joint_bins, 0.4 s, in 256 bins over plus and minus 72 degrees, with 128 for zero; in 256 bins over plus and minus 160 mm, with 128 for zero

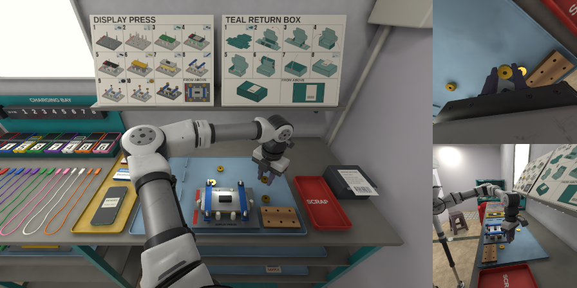R joints -32 102 91 108 79 85 -30, 683 -180 63, 0 0 -100, -70 -71 0, 29. Torso joints 639. Base. Head 0 38. Camera 256 0 563, 79 0 -62, 0 -100 0

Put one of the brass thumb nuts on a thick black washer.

117 135 120 137 120 130 108 42 128 128 128 128 128 128
